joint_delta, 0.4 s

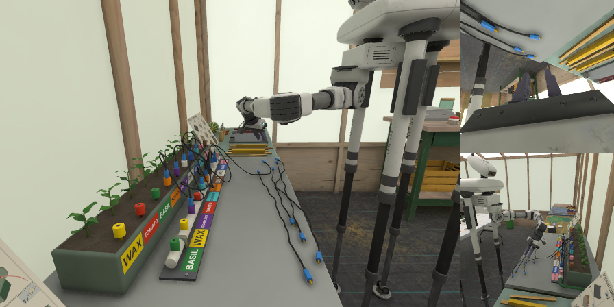R joints -45 87 94 118 -117 -69 -118, 569 -209 151, -38 -46 -80, 78 -63 -1, 30. Torso joints 690. Base. Camera 630 975 413, 9 -96 -28, -100 -8 -2

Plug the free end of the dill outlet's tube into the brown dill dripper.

R447479589574608682337500 T494
